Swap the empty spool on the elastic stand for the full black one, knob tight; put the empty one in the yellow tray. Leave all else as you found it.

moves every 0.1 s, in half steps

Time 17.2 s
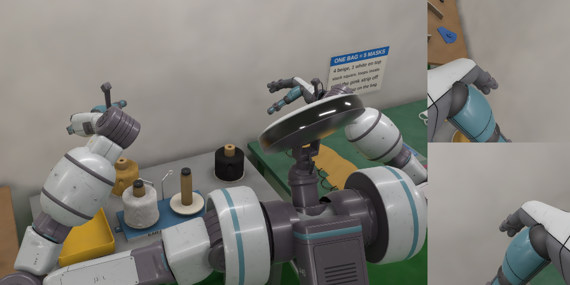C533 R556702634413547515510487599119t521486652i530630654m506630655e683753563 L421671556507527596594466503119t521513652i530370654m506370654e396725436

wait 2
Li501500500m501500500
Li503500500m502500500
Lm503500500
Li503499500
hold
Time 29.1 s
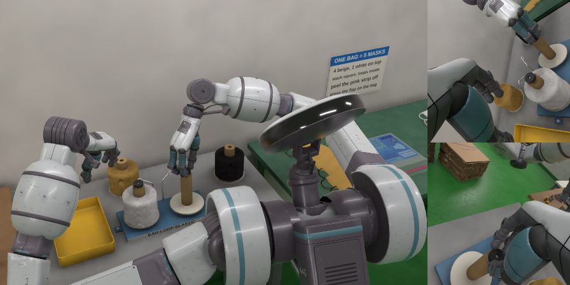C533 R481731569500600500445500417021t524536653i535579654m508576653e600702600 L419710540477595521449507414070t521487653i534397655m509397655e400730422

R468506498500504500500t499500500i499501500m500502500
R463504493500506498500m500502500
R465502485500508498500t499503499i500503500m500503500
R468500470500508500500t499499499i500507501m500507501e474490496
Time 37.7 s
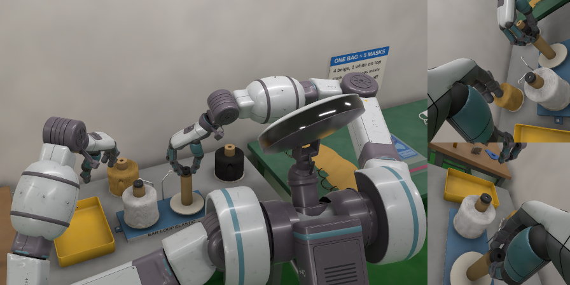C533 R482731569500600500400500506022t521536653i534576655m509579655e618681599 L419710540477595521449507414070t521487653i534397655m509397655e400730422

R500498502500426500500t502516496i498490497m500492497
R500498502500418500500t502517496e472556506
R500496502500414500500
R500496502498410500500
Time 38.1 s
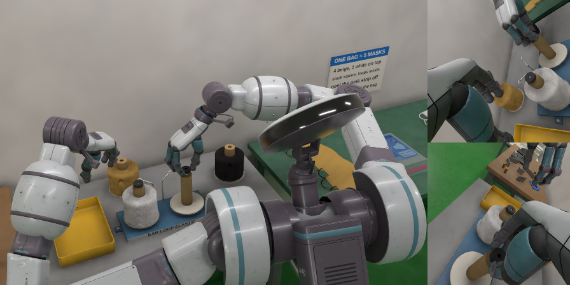C533 R482730569500600501412500453022t521536653i534577655m509579655e613692600 L419710540477595521449507414070t521487653i534397655m509397655e400730422

R500498500498406498500e418550498
R498496500500426498500
R498494500500460498500
R500490500
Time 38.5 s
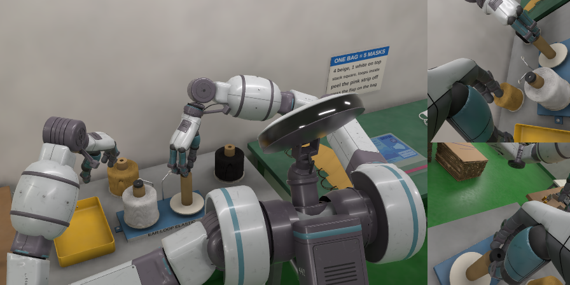C533 R482730569500600500444500417022t522536654i534577655m509579655e602700600 L419710541477595521449507414070t521487653i534397655m509397655e400730422

R502488500
R500492500t502514496m499493497
Rt501512497i498492498m499494498
hold
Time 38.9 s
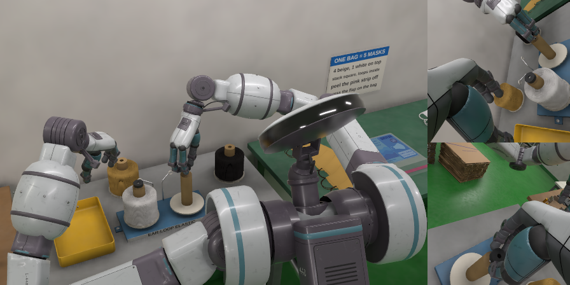C533 R482728569500600500445500417022t521536654i534576655m509579655e601699600 L419710540477595521449507414070t521487653i534397655m509397655e401730422

Rt502512497
Ri499492497
hold
hold
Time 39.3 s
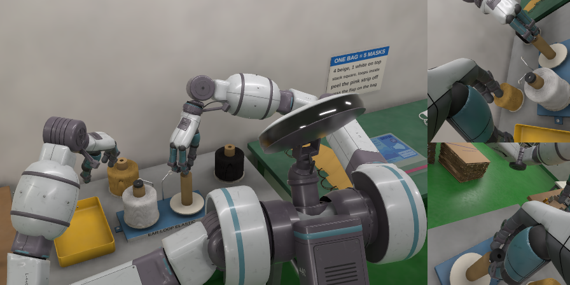C533 R482728569500600500445500417022t521535654i534576655m508579655e601699600 L419710540477595521449507414070t521487653i534397655m509397655e401730422

R498500498
hold
hold
hold
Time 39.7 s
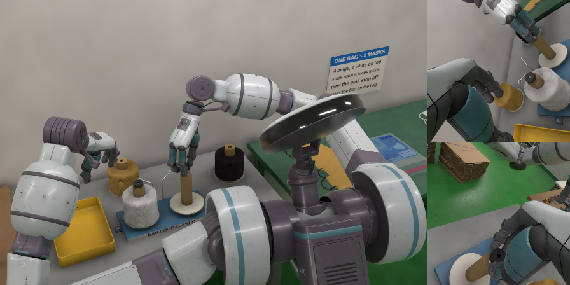C533 R482728569500600500445500417022t521535654i534576655m508579655e600699600 L419710540477595521449507414070t521487653i534397655m509397655e401730422

R500486500
R502470500e500478500 L502500500
R506448500500504502500e504464500 L510502503500502500500
R514434501500508502500e518462501 L523502510500506500500
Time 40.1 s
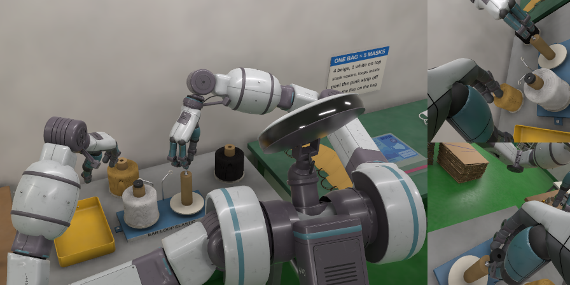C533 R482721569500600500443500418022t521535654i534576655m508579655e601695600 L420710541477595521448507415070t521487653i534397655m509397655e400730422

R536436503502518506500e550464502 L548506520500512500500
R561450505503528508500e590476503 L568508529500518500500
R579472506503534510500t502514497e616482499 L587510537500522500500
R583490506503538510500t502515496i498491498m500494498 L597510541500526500500
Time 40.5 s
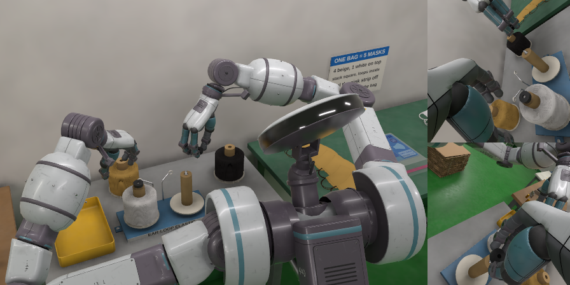C533 R494712570495600503428498430022t521535654i534576655m508579655e616689600 L435712547480595524437506422070t521487653i534397655m509397655e398724425

R581500506505538512500t502517495i498491497m500493497 L602512542500528500500
R581502504505538512500t502518495i498490497m500492497 L600514543502528500500
R581502504503538512500e626494472 L600514543502526498500
R581502504503538510500 L598512543500526498500
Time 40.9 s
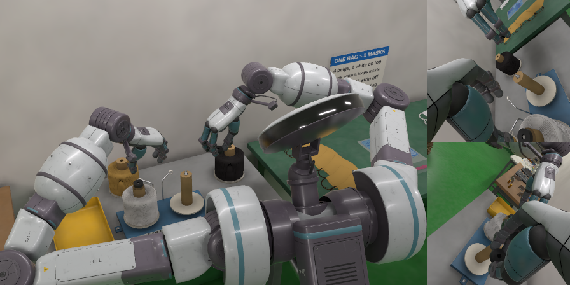C533 R510713571488599509412494453022t521536653i534576655m509579655e642689597 L455715556484595527424506435070t521487653i534397655m509397655e394708432

R581500504503538510500 L600512543500528498500
R581502504503538510500 L598512543500528498500e495390563
R579502506503538512500e612496449 L589512541502524498500e501404566
R579504504505538510500 L579510536502520498500
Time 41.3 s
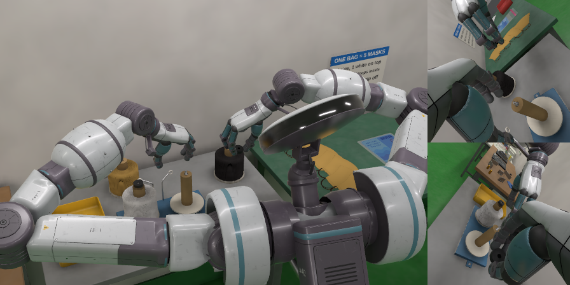C533 R526713573484598515403488478022t521536653i534576655m509579655e666688588 L475718565490595529414506450070t521487653i534397655m509397655e393685444

R579500504505538510500 L558506526502516498500
R578502502505538510500 L535504515500510500500
R575502504505536510500 L517500507
R564502503505532508500e578500442 L506500504502502500500
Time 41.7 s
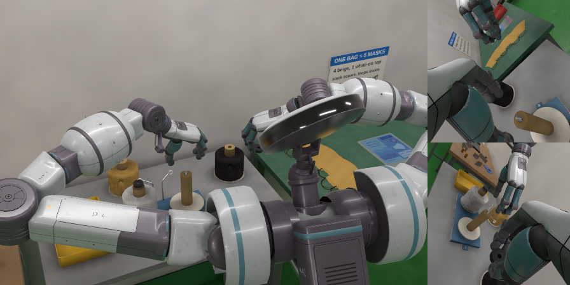C533 R542713574482596522402481503022t521536653i534576655m509579655e686689576 L482719568491595529411506455070t521487653i534397655m509397655e394675452

R546500502502524506500 L500500500
R528500500500516504500
R514502501t502515496i499491497m500494497
Rt502512497i499492498m500495498 L498500502
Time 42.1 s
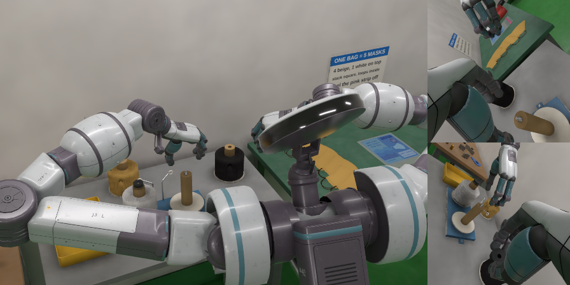C533 R547713575482595525403478513022t521536653i534576655m509579654e694689569 L482719568492595530411506456070t521487653i534397655m509397655e394676452

hold
hold
L500508500t500498500i500501500m500502500
L502518500t500495500i500505500m500505500
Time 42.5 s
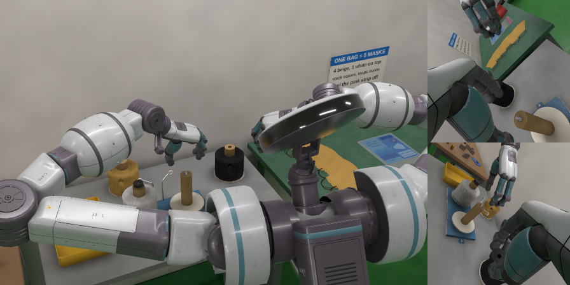C533 R547713575482595525403478513022t521535653i534576655m509579654e694689569 L482719568492595530411506456069t521486653i534397655m509398655e394676452

L504534500m500505500
L504548500498502500500t500495500i500505500m500505500
L504554500i500502500m500503499
L504552502t501482498i499509499m500509498
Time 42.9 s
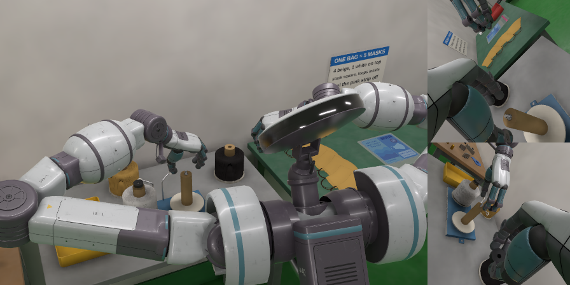C533 R547713575482595525403479513022t521535653i534576655m509579654e694689569 L482729568492595529410506456058t521481653i534402655m509403654e393677453

L504546500t500499500i500502500m500501500
L502540500
L502532500
L500522500
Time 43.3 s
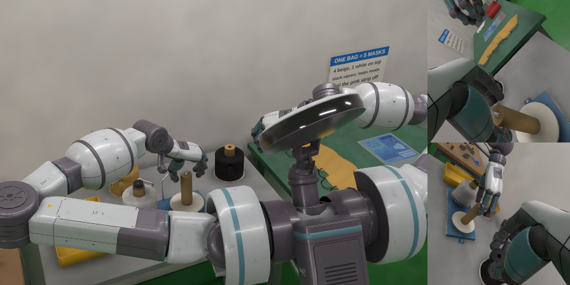C533 R547713575482595525403479512022t521535653i534576655m509579654e694689569 L483737568492595529410506456055t521480653i534405655m509404655e393678453

L500510500i500499500
hold
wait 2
Lt500496500i500504500m500504500
Lt500495500i500505500m500505500
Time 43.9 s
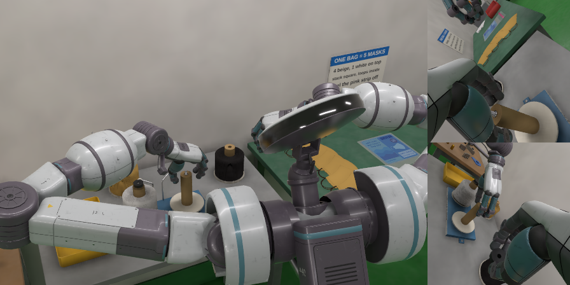C533 R547713575482595525403479512022t521535653i534576655m509579654e694689569 L483738568492595529410506456055t521480653i534404655m509405655e393679453

Lt500495500i500505500m500505500
R500500500502502500500 Lt500496500i500506500m500505500
Lt500496500i500506500m500505500
R500500498500500500500 Lt500496500i500506500m500505500
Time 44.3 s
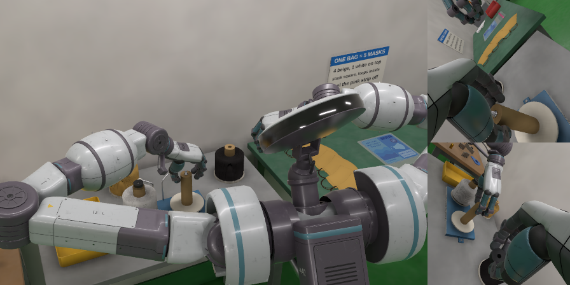C533 R547713575482595526403478513022t521535653i534576655m509579654e694688569 L483738568492595529410506456042t521474653i534412655m509412655e393679453

Lt500496500i500506500m500505500
R500500500 Lt500496500i500506500m500505500
Lt500496500i500506500m500505500
Lt500495500i500506500m500505500
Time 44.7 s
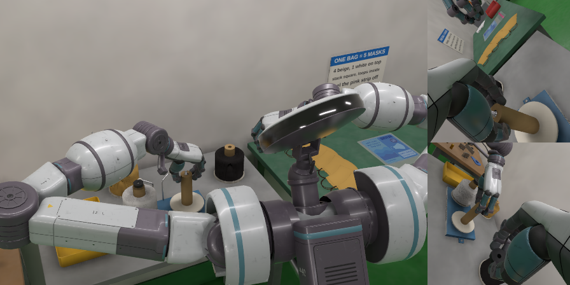C533 R547713575482595525403478513022t521535653i534576655m509579654e694689569 L483738568492595529410506456032t522470653i534419655m509417655e393679453

Lt500500499i500506500m500501500
Lt500493499i500503499m500503499
Lt501486497i499505498m500506498
Lt501482496i499505497m500507497
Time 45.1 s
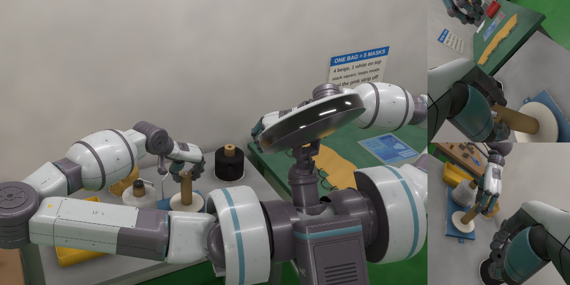C533 R547713575482595525403478513022t521535653i534576655m509579654e694689569 L483738568492595529410506456029t521470653i534421655m509419655e393679453

L500494500t501487497i499505498m500505497
L500482500t501486497i499507498m500507497
L500460500
L500434500m500508498e500494494
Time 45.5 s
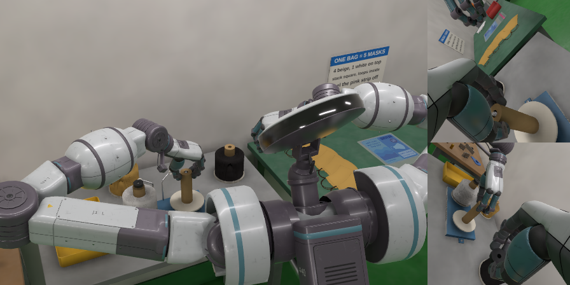C533 R547713575482595525403479513022t521535653i534576655m509579654e694689569 L483734568492595529410506456028t521468653i534421654m509419654e393678453

L500412500t502485497
L500404500t502484496i499508498m499509497
L500398500t502482496i498509498
L498398500t502481496m499510497
